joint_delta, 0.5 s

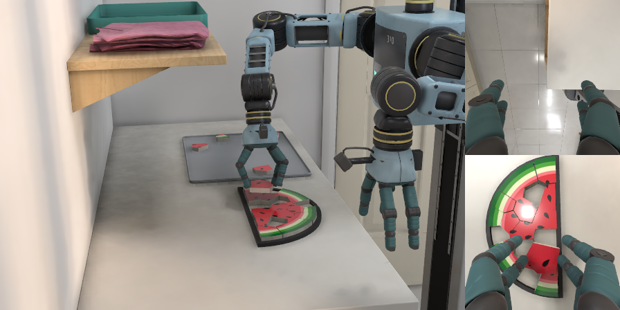R joints 91 27 -108 106 -90 55 -101, 412 15 69, 0 31 -95, 100 -2 -1, 58, tips 19 -37 131, 19 37 131, -19 32 133, -19 -31 133. L joints 107 117 -100 124 -93 99 -82, 282 480 162, 0 0 -100, 0 -100 0, 112, tips 19 66 131, 19 -66 131, -19 -66 131, -19 66 131. Torso joints 634. Base. Camera 637 1388 602, -11 -94 -32, -99 12 -2

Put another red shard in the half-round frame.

R455435513402545507321499t500500500i500500500m500485498r500515498 L500500500501501500500500 B500500500
